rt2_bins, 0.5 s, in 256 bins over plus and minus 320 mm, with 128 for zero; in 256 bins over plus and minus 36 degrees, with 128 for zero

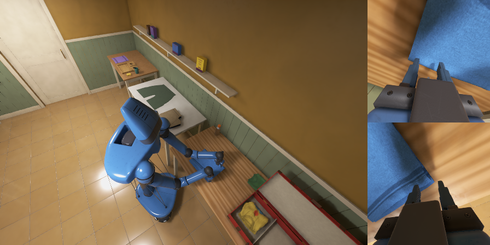R 579 40 868, 15 12 -98, 39 -92 -5, 44. L 675 216 868, 16 11 -98, -87 48 -9, 44. Base. Camera 399 -627 2364, -10 67 -73, 98 18 3

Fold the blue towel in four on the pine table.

0 130 137 122 128 143 195 136 138 131 122 144 150 102 135 128 128 128
